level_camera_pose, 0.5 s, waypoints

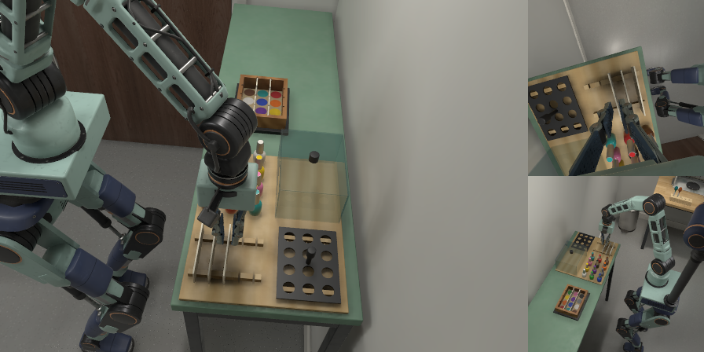R -23 689 441, 0 100 1, -100 0 6, 16. Camera 779, 5 76 65, 100 -7 0
R494672360500600501400500506016

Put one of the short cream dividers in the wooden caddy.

R494675359500600500400500506016
